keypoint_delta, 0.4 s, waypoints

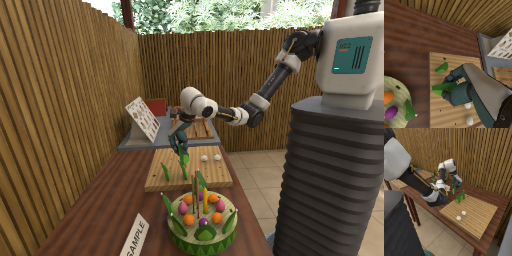R -54 342 688, 23 96 -15, -82 27 51, 9, tips 15 35 124, 24 59 125, 6 59 125, -10 42 56, -22 42 51. Base. Camera 493, -1 33 94, 100 4 0

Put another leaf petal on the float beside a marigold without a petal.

R492534396483502494501497490t501512496i499493498m500494498r500500500l500500500 B500500500
